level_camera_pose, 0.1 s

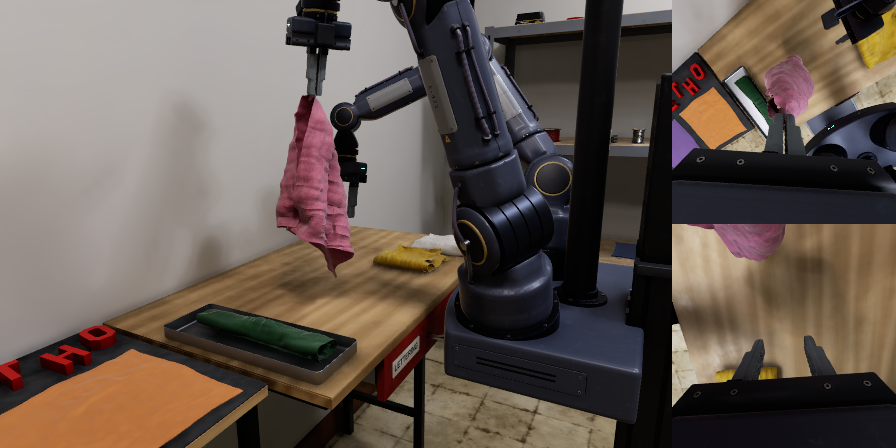R 2 258 1184, -9 98 -15, -84 0 54, 50. L -39 -26 974, -12 99 7, 94 9 34, 2. Base. Camera 1219, -1 24 97, 100 3 0
R500564546491598485416500554050 L490493493488599507594509534002 B500500500

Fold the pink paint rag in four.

L490493493488599507594509534003
